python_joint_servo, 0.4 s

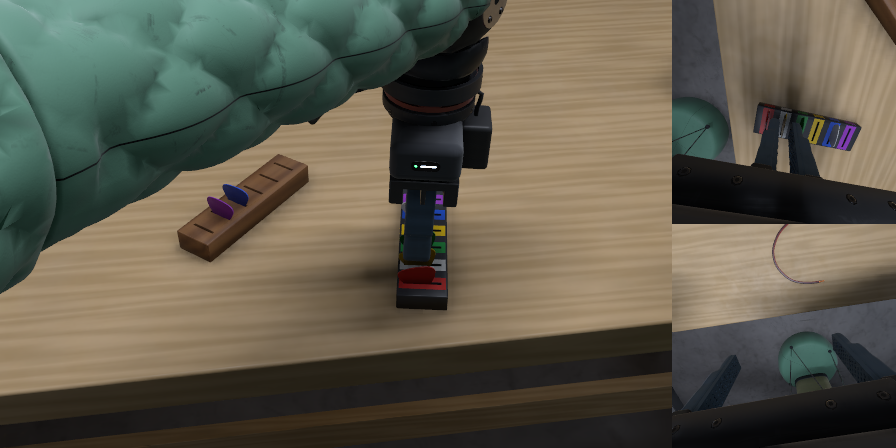R joints 104 23 -83 108 -74 97 -93, 638 71 218, 0 0 -100, 0 -100 0, 110. L joints 118 59 -122 109 99 -79 118, 732 382 45, 1 3 -100, 96 -29 0, 13. Torso joints 478. Camera 250 529 463, 77 -13 -63, -19 -98 -3
right.servo_j([1.821, 0.408, -1.455, 1.892, -1.290, 1.697, -1.625])
right.gripper.move(0.110)
left.servo_j([2.064, 1.036, -2.134, 1.906, 1.724, -1.379, 2.068])
left.gripper.move(0.013)
torso.move(0.478)

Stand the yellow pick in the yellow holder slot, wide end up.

left.servo_j([2.051, 1.036, -2.136, 1.906, 1.714, -1.368, 2.070])
